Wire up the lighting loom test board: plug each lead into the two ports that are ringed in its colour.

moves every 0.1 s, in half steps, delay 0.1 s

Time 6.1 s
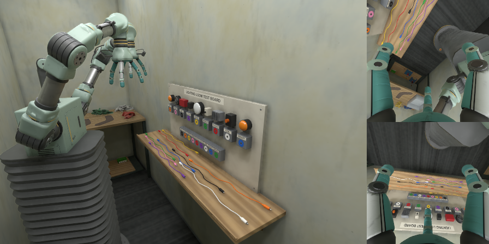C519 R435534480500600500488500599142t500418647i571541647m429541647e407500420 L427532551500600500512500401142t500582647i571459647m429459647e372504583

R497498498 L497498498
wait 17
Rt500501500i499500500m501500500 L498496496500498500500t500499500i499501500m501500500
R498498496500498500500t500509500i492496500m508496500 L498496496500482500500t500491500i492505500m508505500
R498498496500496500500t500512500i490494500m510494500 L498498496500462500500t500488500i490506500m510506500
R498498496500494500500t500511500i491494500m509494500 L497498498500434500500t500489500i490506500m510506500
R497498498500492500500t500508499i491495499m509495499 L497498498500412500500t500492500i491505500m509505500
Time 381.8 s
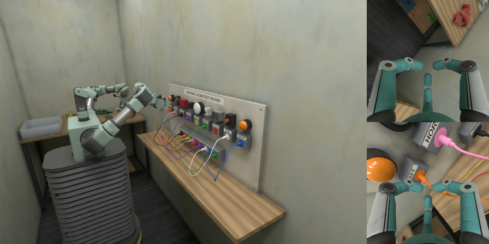C519 R460599619563570534439572467023t500481633i517510632m483510632e441561530 L363617696480581555472441576022t500519633i516490632m483490633e305577671

R508446408498522503500 L482522495500488500500
R520448394497526505500 L490510497
R528452388497528505500
R531458382497530505500
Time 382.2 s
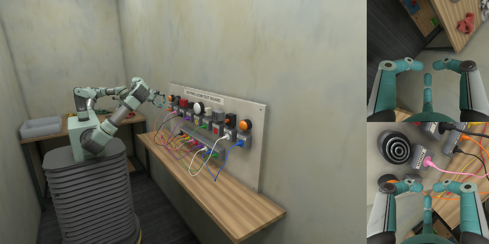C519 R463590602566571524433570476022t500481633i517510632m483509632e439554519 L361621696477581554468441575022t500519633i516490632m483490633e304579672

R533466379498530503500 L499496497
R534476377500530504500
R535486375500530504500
R536492374499532506500
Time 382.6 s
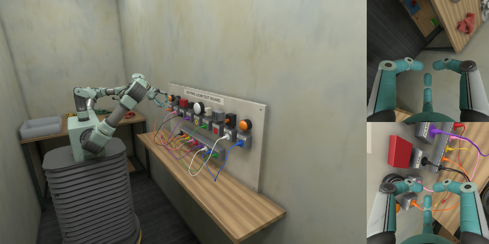C519 R469586580567573512428568488022t500481633i517510632m483509632e439550504 L361621696478581554468441575022t500519633i516490632m483490633e304579672

R535496371499532506500
R535496371499532506500
R535498371500530504500
R537498372500530504500
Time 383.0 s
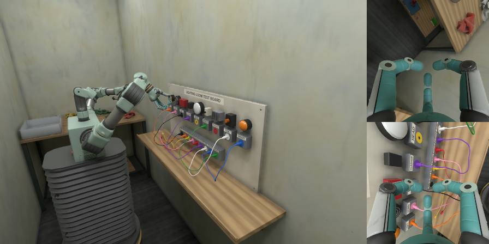C519 R475586557565576499424565502022t500481633i517510632m483509632e439550488 L361621696478581554468441575022t500519633i516490632m483490633e304579672

R537498372500530504500
R537498372499532506500
R534498373500532504500 L499496497
R534500373500532504500
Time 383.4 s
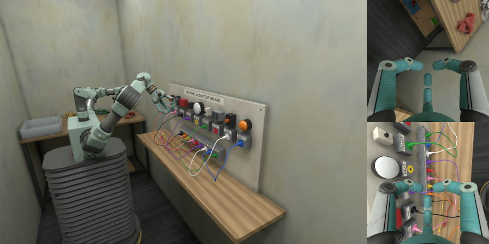C519 R482586534561578487424563517022t500481633i517510632m483509632e437552473 L361621696478581554468441575022t500519633i516490632m483490633e304579672

R536504374500530504500
R537512376502530505500
R535520380502528505500
R534526382501526503500
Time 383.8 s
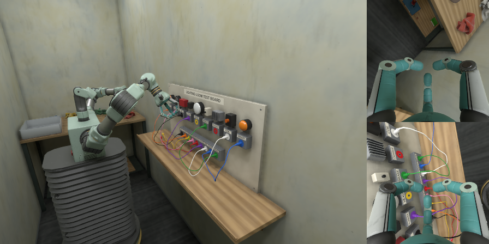C519 R488587515556580478426561530022t500481633i517510632m483509632e435554463 L361621695478581554468441575022t500519633i516490632m483490633e304579672

R532530385501524503500
R528530396501518503500e500546443
R524526412502512501500e506550448
R516520434500506500500e507542463
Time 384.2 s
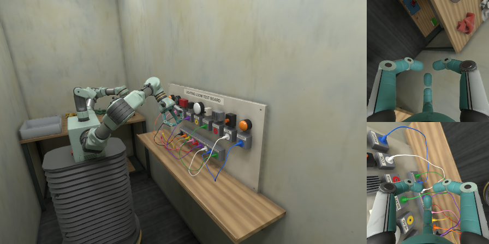C519 R494593493551581471430558540022t500481633i517510632m483509632e434563449 L361621695478581554468441575022t500519633i516490632m483490633e304579672

R511512456
R504506477
hold
hold
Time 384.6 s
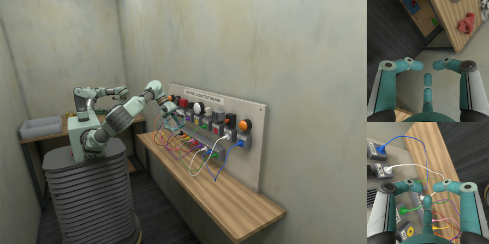C519 R495595487551581470430559541022t500481633i517510632m483509632e434567445 L361620695478581554468441575022t500519633i516490632m483490633e304579672

hold
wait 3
R497498501 L497498501
hold
hold
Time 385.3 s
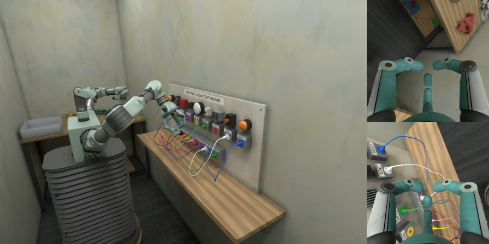C519 R495595488551581470430559541022t500481633i517510632m483509632e434567445 L361621696477581554469441575022t500519633i516490632m483490633e304579672

hold
L497498498
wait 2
B500495500
B500487500
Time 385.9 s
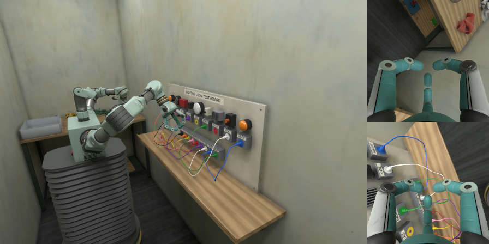C519 R495595488551581470430559541022t500481633i517510632m483509632e434567445 L361621696478581554468441575022t500519633i516490632m483490633e304579672

B500477500
B500468500
B500459500
B500451500
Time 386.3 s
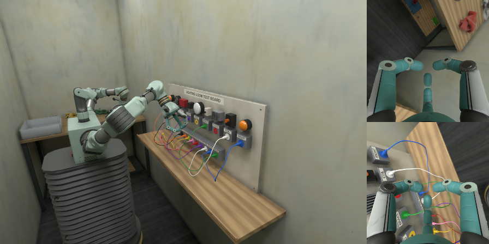C519 R500595479551581470430559541022t500481633i517510632m483509632e440567434 L365621687478581554468441575022t500519633i516490632m483490633e310579661

B500444500
B500439500
B500434500
B500430500
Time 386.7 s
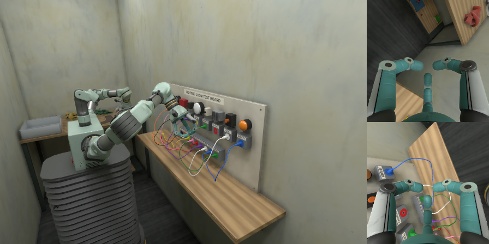C519 R511595459551581470430559541022t500481633i517510632m483509632e452567413 L377621666478581554468441575022t500519633i516490632m483490633e322579640

B500427500
B500426500
B500426500
B501428500
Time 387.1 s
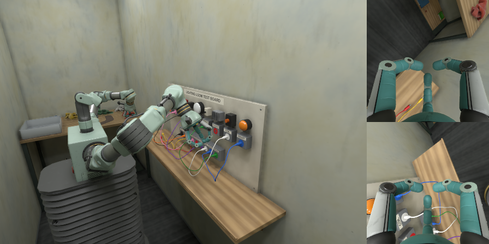C519 R526596432551581470430559541022t500481633i517510632m483509632e467567386 L391621640477581554468441575022t500519633i516490632m483490633e337579613

B501431500
B500435500
B500440500
B500446500
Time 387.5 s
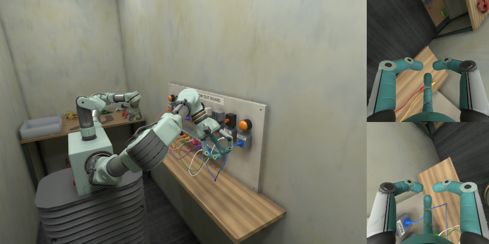C519 R540596408551581470430559541022t500481633i517510632m483509632e480567363 L405621616477581554469441574022t500519633i516490632m483490633e350579590

B500453500
B500461500
B500471500
R495494504 B500480500
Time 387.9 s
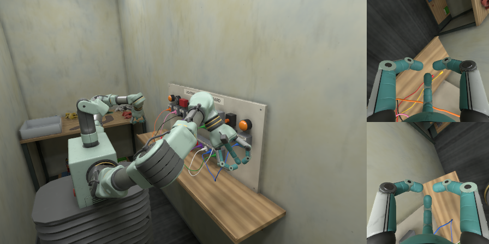C519 R549596391551581471430559541022t500481633i517510632m483509632e488567348 L414620599477581555469441574022t500519633i516490632m483490633e358579575

B500490500
L495500504
hold
hold
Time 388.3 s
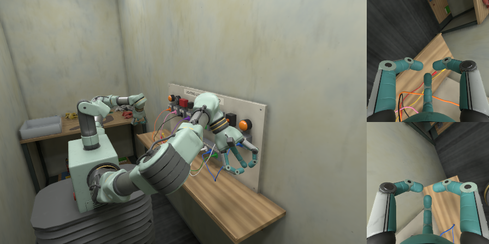C519 R551595389551581470430559541022t500481633i517510632m483509632e489567346 L416621596477581554468441574022t500519633i516490632m483490633e359579573

R499498497500502500500
hold
hold
hold
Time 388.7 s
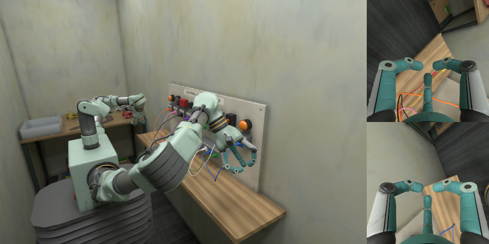C519 R551595389551581470431559542022t500481633i517510632m483509632e490567346 L416621597477581554468441575022t500519633i516490632m483490633e360579573

hold
L498510499
L500524500
L500552500
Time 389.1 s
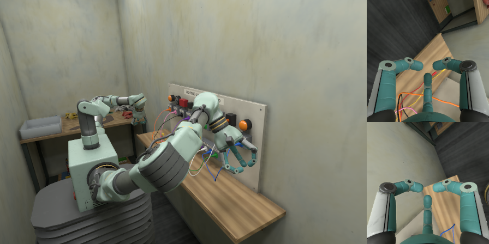C519 R551595389551581470431559542022t500481633i517510632m483509632e490567346 L416621597478581554468441575022t500519633i516490632m483490633e360579573

L501576503
L499600502
L499610502
L498614499
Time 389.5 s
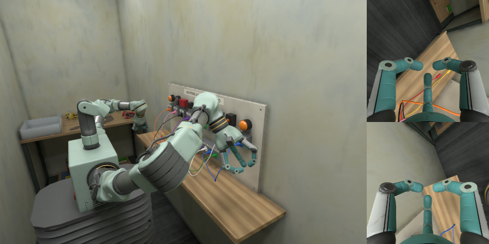C519 R551595389551581470431559541022t500481633i517510632m483509632e490567347 L417636597477581554469441575022t500519633i516490632m483490633e361590577

L500610500
L509596505500502500500
L521576512500504500500
L538548521500506500500
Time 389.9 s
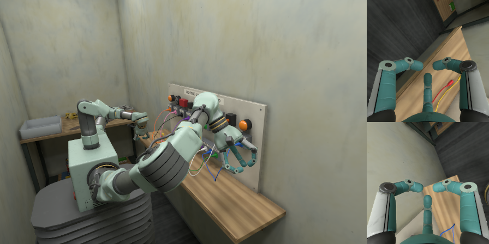C519 R551595389551581470431559541022t500481633i517510632m483509632e490567346 L417655598477581554469441575022t500519633i516490632m483490633e363598580

L554526530500510500500
L565508536501510498500
L571502537500512500500
L573498538500512500500
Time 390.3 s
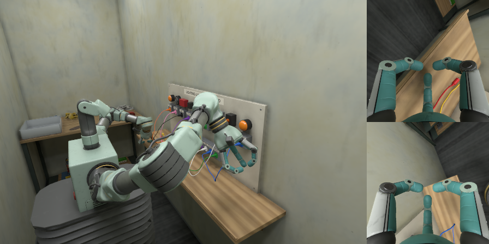C519 R551595389551581470431559541022t500481633i517510632m483509632e490567347 L427660603480581556473441576022t500519633i516490632m483490633e372599581

L573498541500512500500
L573498541501512498500
L572498540499512497500e561496497
L568498538501512498500
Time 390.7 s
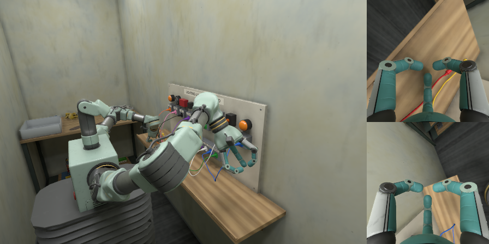C519 R551595389551581470431559541022t500481633i517510632m483509632e490567346 L441661611483581557479441578022t500519633i516490632m483490633e383598581

L561498534501510498500
L545498525
L530496517501504498500
L514496508
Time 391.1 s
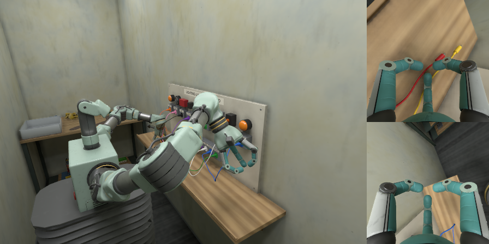C519 R551595389551581470431559541022t500481633i517510632m483509632e489567346 L451661617487581557482441579022t500519633i516490632m483490633e390598581

L507496504500502500500
hold
hold
hold
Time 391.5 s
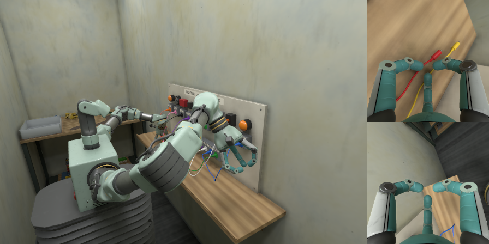C519 R551595389551581470431559541022t500481633i517510632m483509632e489567346 L453661618487581558483441579022t500519633i516490632m483490633e391598581

L495496509
L493498521
L490500534500502500500
L490504538
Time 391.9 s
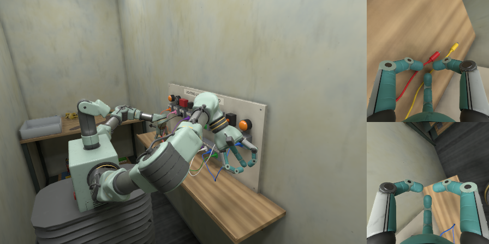C519 R551595389551581470431559542022t500481633i517510632m483509632e489567346 L452661621488581558484441579022t500519633i516490632m483490633e391599581

L491512532
L494518519
L497520510
L498514503
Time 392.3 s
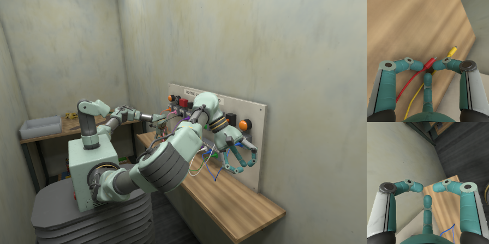C519 R551595389551581470431559541022t500481633i517510632m483509632e489567346 L452664625488581558484441579022t500519633i516490632m484490633e390601581

L497508501
hold
L496506503m499499501
hold
Li501500501
Lt500496500i497502500m502501501
Lt500495500i496502500m503501501
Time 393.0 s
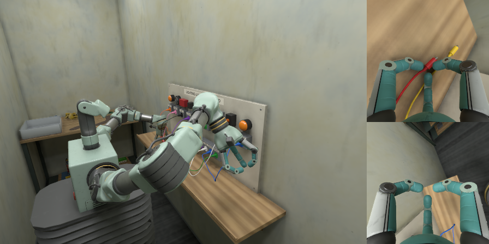C519 R551595389551581470431559542022t500481633i517510632m483509632e490567346 L452664625489581558484441579021t500519633i516491632m484492632e390602581

Lt500495500m503501501
Lt500496500i495502500m504501501
Lt500496500i496502500m504501501
Lt500496500i496502500m504501501
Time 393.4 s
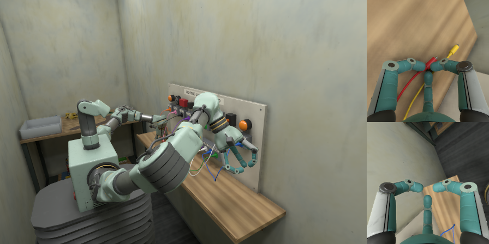C519 R551595389550581470431559542022t500481633i517510632m483509632e490567346 L452665625489581558484441579011t500513633i512494632m487494632e390602581

Lt500501500i500499500m504501500
Lm505502500
Lm505502500
Lt500499500i497501499m502500499
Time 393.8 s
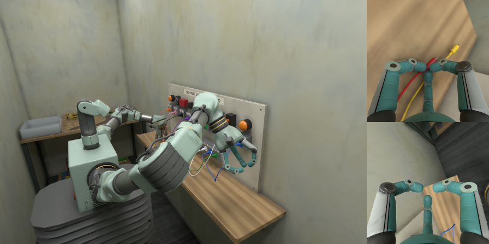C519 R551595389551581470431559542022t500481633i517510632m483509632e490567346 L452665625488581558484441579008t500513632i511494633m491496633e390602581

Lt500496498i494503497m504501496
hold
hold
L496504500t500497499i494503496
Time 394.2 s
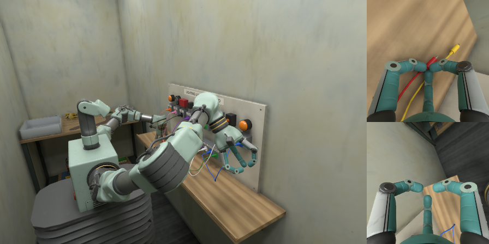C519 R551595389551581470431559542022t500481633i517510632m483509632e489567346 L452665625488581558484441579006t500512631i511495632m491497632e390602581

Lm506502496
L496506500t500497499i493503495
Li492504494m507502495
Lt500497499m508503494
L496506503t500498500i491503494m509502494
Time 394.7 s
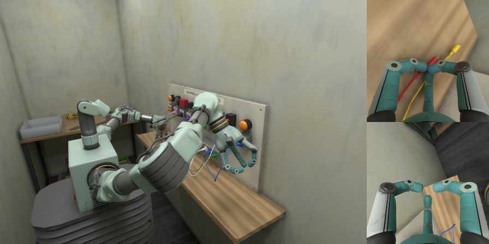C519 R551595389551581470431559542022t500481633i517510632m483509632e489567346 L452665625488581558484441579002t500508629i509497631m491498632e390602581

Lt500497500i491503494m510503494
Lt500497499i490503493m510503493
L495502502t500496499i490504493m511504493
L495496502i489504493
L495480502
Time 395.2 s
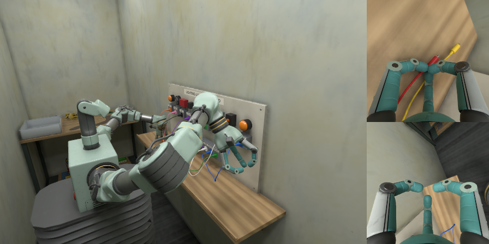C519 R551595389550581470431559542022t500481633i517510632m483509632e490567346 L452665625489581558484441579002t500508629i509497632m491497632e390602581

L497464501
L498450499
L499448497
L497464496
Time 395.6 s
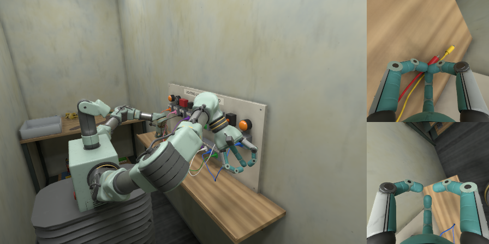C519 R551595389551581470431559541022t500481633i517510632m483509632e489567346 L451658626488581558484441579001t500508630i509497632m491497632e389599581

L498482499
L498494499
hold
hold
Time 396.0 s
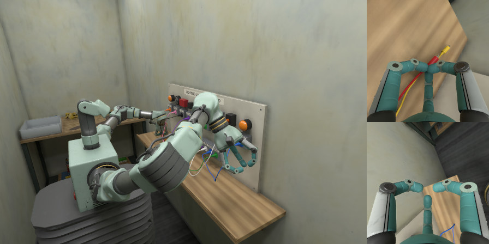C519 R551595389551581470431559541022t500481633i517510632m483509632e489567346 L451656626488581558484441579001t500508630i509497632m491497632e389598581

L492496493500498500500
L483496486
L467496473500494500500
L452496462500490500500
L439494450500486500500
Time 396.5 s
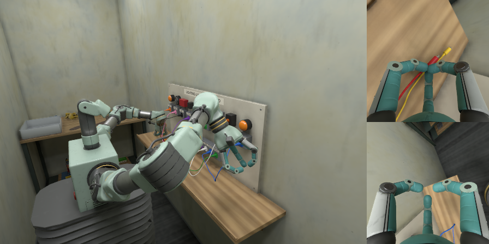C519 R551595389550581470431559541022t500481633i517510632m483509632e489567346 L448656623487581557482441579001t500508630i509497632m491497632e385597581

L429494442500484500500
L423494437500484500500
L421492436500484500500
L426488436500486500500
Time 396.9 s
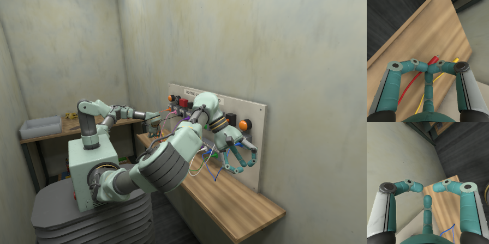C519 R551595389551581470431559541022t500481633i517510632m483509632e489567346 L436656613482581556475441577001t500508630i509497632m491497632e375597581

L433478440500490500500
L450460447501496503500
L466440454501504503500
L489416462501514503500e483454486
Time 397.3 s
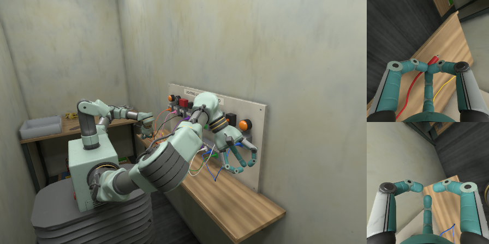C519 R551595389551581470431559541022t500481633i517510632m483509632e489567346 L425651603479580556471440575001t500508630i509497632m491497632e367595580

L504398468500520500500e487444482
L516386472500526500500
L517382473500528500500
L519380474502528501500
